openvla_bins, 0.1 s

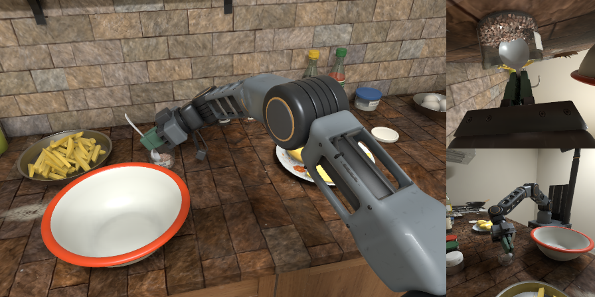R -189 -18 831, -85 46 25, 7 57 -82, 5. Camera 526, -1 -82 -57

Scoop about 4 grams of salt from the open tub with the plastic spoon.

130 129 128 128 130 125 1
